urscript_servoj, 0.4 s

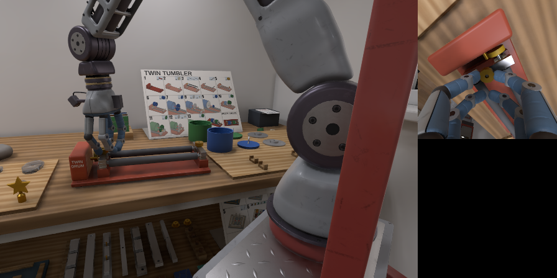R joints -12 28 108 -2 48 75, 788 102 78, -6 -4 -100, 47 -88 0, 19, tips 19 -17 146, 18 17 146, -18 9 144, -18 -10 144. Torso joints 382. Base. Camera 205 420 290, 60 -75 -28, -78 -63 3
servoj([-0.2136, 0.4819, 1.8856, -0.0300, 0.8452, 1.3152])
rq_move(218)
set_thumb([0.019, -0.017, 0.146])
set_index([0.018, 0.017, 0.146])
set_middle([-0.018, 0.009, 0.144])
set_ring([-0.018, -0.010, 0.144])
set_torso([0.382])
set_base([0.000, 0.000, 0.0000])

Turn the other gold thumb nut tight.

servoj([-0.2129, 0.4824, 1.8863, -0.0093, 0.8476, 1.5073])
rq_move(251)
set_thumb([0.019, 0.010, 0.132])
set_index([0.018, -0.019, 0.126])
set_middle([-0.018, -0.020, 0.126])
set_ring([-0.018, 0.019, 0.127])
